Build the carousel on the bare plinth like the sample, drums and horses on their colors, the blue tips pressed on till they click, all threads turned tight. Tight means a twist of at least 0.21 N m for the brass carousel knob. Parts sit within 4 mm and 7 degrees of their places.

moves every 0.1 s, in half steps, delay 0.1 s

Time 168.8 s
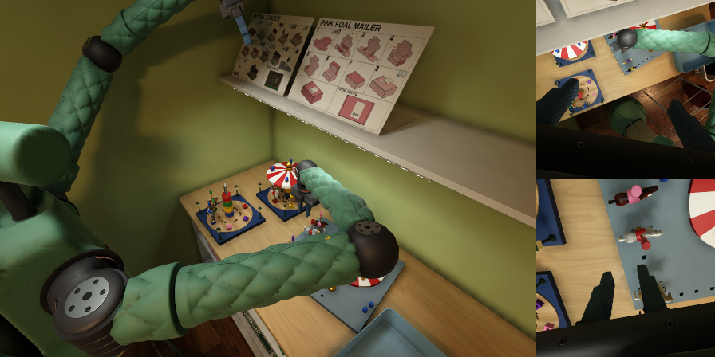C535 R533701465499600500571501429030e546614342 L484536478533594488506485401110e353541498

R519520495e498512512
hold
hold
hold
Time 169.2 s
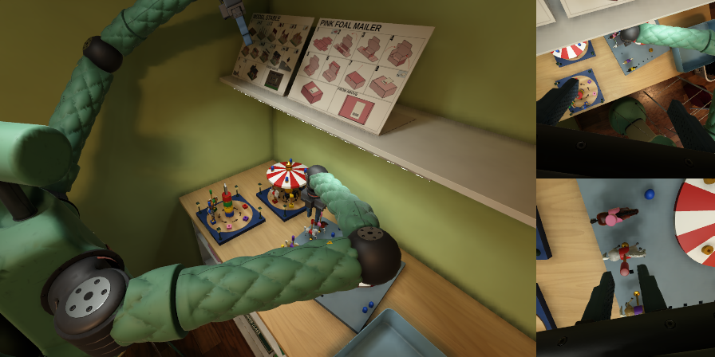C535 R540705463500600500571500430030e546615340 L484536478533594488506485401110e353542498

hold
hold
hold
R496498502
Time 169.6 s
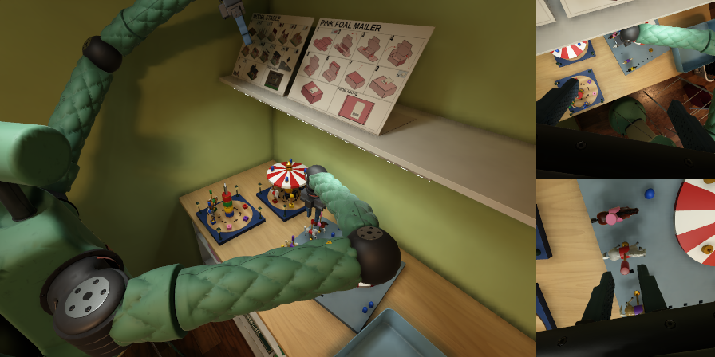C535 R540705463500600500571500430030e546615340 L484536478533594488506485401110e353542498

hold
R494496501
hold
hold
